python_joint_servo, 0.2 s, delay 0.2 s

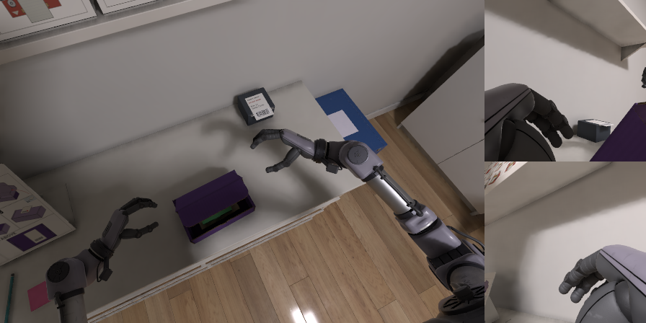R joints -9 39 117 103 -40 -14, 447 -197 1074, 10 86 -50, 87 17 46, 63, tips 15 8 124, 24 86 125, 5 86 125, -14 86 122, -36 86 109. L joints 1 20 90 103 -61 -44, 463 154 950, 2 -85 -52, -78 31 -54, 45, tips 15 -17 125, 23 -77 125, 5 -77 125, -13 -77 121, -34 -78 109. Torso joints 651. Base. Camera 214 -26 1661, 38 -18 -91, -42 -91 0
right.servo_j([-0.162, 0.682, 2.050, 1.800, -0.695, -0.247])
right.gripper.move(0.063)
right.move_thumb(0.015, 0.008, 0.124)
right.move_index(0.024, 0.086, 0.125)
right.move_middle(0.005, 0.086, 0.125)
right.move_ring(-0.014, 0.086, 0.122)
right.move_little(-0.036, 0.086, 0.109)
left.servo_j([0.023, 0.349, 1.565, 1.806, -1.067, -0.776])
left.gripper.move(0.045)
left.move_thumb(0.015, -0.017, 0.125)
left.move_index(0.023, -0.077, 0.125)
left.move_middle(0.005, -0.077, 0.125)
left.move_ring(-0.013, -0.077, 0.121)
left.move_little(-0.034, -0.078, 0.109)
torso.move(0.651)
base.move(0.000, 0.000, 0.000)

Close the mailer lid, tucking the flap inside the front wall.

right.servo_j([-0.170, 0.685, 2.054, 1.803, -0.691, -0.249])
right.move_thumb(0.015, 0.009, 0.124)
right.move_ring(-0.015, 0.086, 0.121)
left.servo_j([0.016, 0.351, 1.570, 1.807, -1.065, -0.776])
left.move_middle(0.005, -0.077, 0.126)
left.move_ring(-0.013, -0.077, 0.122)
left.move_little(-0.034, -0.077, 0.109)
base.move(0.026, -0.006, 0.058)
